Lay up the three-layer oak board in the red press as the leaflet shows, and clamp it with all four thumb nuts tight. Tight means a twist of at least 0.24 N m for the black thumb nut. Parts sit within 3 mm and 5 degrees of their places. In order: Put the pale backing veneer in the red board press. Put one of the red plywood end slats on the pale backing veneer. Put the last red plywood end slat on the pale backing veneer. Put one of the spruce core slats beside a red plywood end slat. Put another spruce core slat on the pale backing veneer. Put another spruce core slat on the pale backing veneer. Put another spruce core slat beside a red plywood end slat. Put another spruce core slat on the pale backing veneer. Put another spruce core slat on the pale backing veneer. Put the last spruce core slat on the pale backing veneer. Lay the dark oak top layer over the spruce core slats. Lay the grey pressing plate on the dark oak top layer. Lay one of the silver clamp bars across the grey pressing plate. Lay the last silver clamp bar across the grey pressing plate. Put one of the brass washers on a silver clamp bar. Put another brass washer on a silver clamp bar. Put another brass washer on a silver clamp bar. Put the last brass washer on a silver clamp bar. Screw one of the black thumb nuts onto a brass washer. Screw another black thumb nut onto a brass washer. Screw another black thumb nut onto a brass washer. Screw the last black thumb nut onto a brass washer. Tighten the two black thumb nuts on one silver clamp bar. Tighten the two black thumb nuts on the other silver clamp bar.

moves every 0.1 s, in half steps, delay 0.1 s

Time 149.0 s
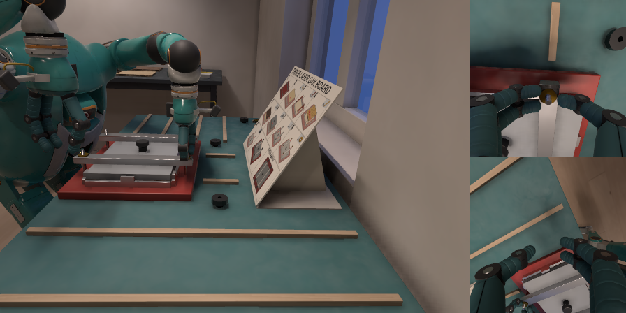C521 R423543383500600500408500539036t500473645i512526647m488526647e355512368 L471569431500600500505500400024t500522630i512482631m488482631e444509501

L507436513
L517454543e530454545
L530488573e558462582
L540506594
L543512603
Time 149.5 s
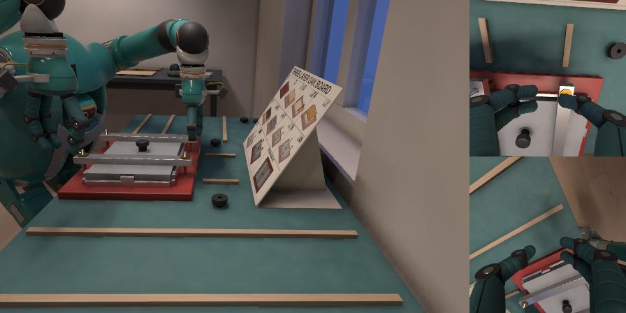C521 R424543383500600500408500539036t500473645i512526647m488526647e355512368 L478561449501600500505500400026t500522630i512479631m488479631e454500517

L544514609
L546514611
L547514613
L547516613
L548514610
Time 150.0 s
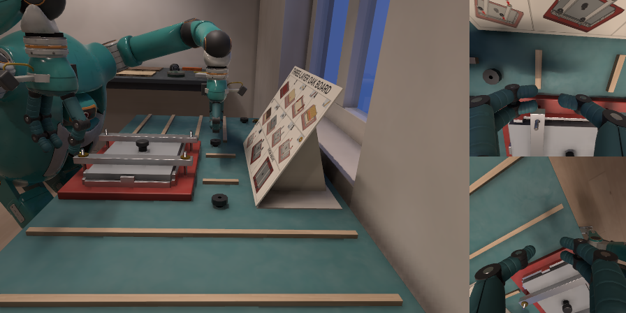C521 R423543383500600500408500539036t500473645i512526647m488526647e355512368 L490564477500600499505499400026t500522630i512479631m488479631e464499547

L546514611e507502591
L546514611e500498586
L546514611
L546514611
L546514611
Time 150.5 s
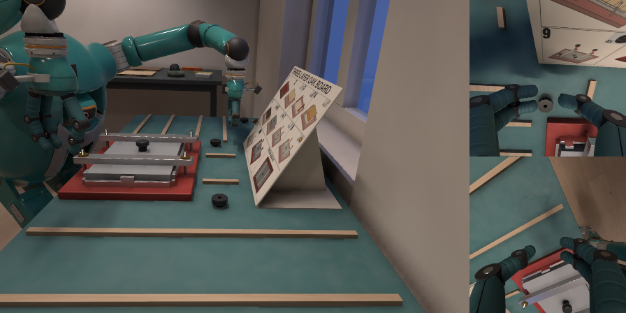C521 R423543383500600500408500539036t500473645i512526647m488526647e355512368 L502568507500600500505500400026t500522630i512479631m488479631e464500571

L546514611
L546514611
L546516611e483510557
L548514610e482506549
L548514608e486506538
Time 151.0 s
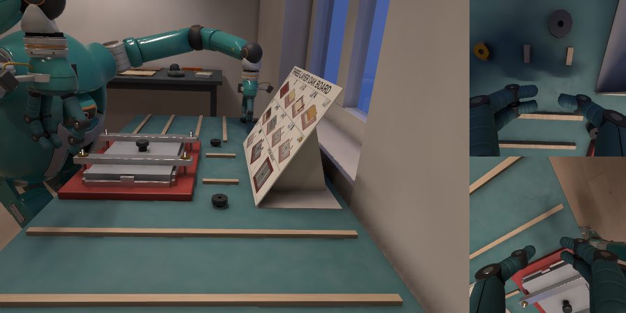C521 R423543383500600500408500539036t500473645i512526647m488526647e355512368 L516573542500600500505500400026t500522630i512479631m488479631e460503588

L546514609e485512536
L539512596
L530510573
L520506545
L508502519
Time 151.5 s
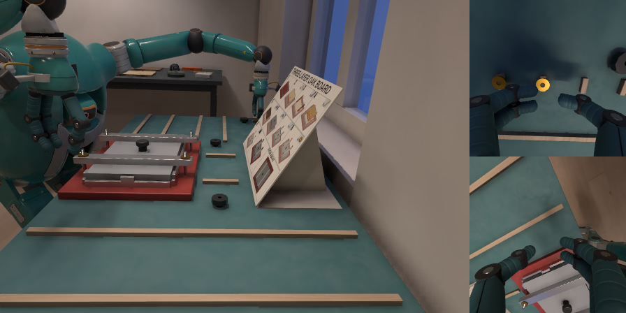C521 R423543383500600500408500539036t500473645i512526647m488526647e355512368 L525575562500600500504500400026t500522630i512479631m488479631e458507594

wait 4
L500500498
hold
hold
hold
L500520498
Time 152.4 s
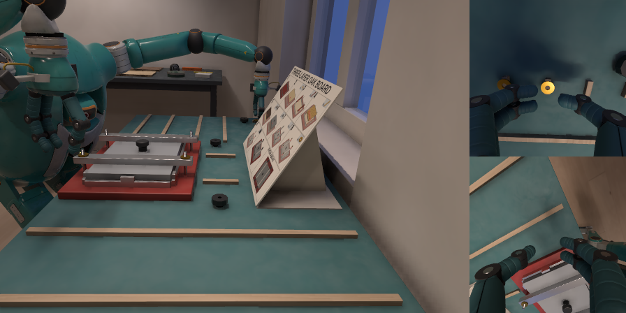C521 R423543383500600500408500539036t500473645i512526647m488526647e355512368 L525575561500600500505500400026t500522630i512479631m488479631e458507594

L500538498
R500500500 L500542500
L500534500500500498500
L500520500
hold
